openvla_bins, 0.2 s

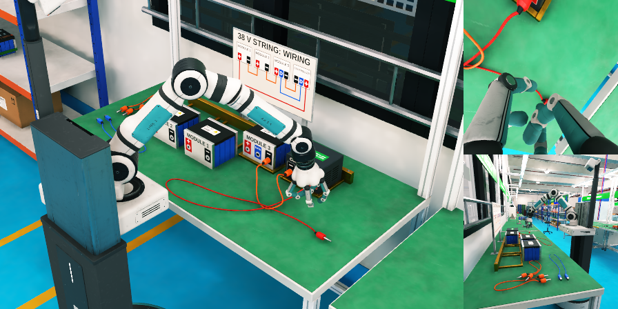R 270 145 2145, 22 76 61, 42 49 -76, 34, tips 0 -23 144, -20 7 93, 15 22 146, -15 21 146, -26 -8 108. Base. Camera 1394, 1 -84 -54

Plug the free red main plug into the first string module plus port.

130 134 121 126 169 154 57 128 128 128 128 128 128 128 128 128 128 128 128 128 128 128 128 128 128
